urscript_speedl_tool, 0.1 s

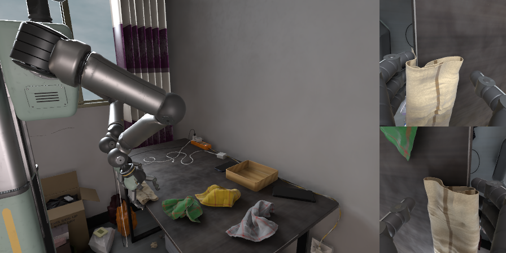R -203 504 824, 39 88 26, -74 47 -48, 77, tips 0 -49 145, 23 46 147, 0 47 147, -23 47 147. L -307 505 988, 39 89 25, 74 -47 49, 76, tips 0 48 145, 23 -46 147, 0 -47 147, -23 -47 147. Base. Camera 1255, -1 23 97, 100 4 0

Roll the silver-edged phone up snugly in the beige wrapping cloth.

speedl(in_tool([-0.002, -0.004, -0.024, 0.00, 0.00, 0.00]), a=5) # right
rq_move(113) # right
set_thumb([0.000, 0.000, 0.000]) # right
set_index([0.000, -0.025, 0.000]) # right
set_middle([0.000, -0.021, 0.000]) # right
set_ring([0.000, -0.019, 0.000]) # right
speedl(in_tool([0.002, 0.002, -0.020, 0.00, 0.00, 0.00]), a=5) # left
rq_move(112) # left
set_thumb([0.000, 0.000, 0.000]) # left
set_index([0.000, 0.018, 0.000]) # left
set_middle([0.000, 0.013, 0.000]) # left
set_ring([0.000, 0.018, 0.000]) # left
set_base([0.000, 0.000, 0.00])
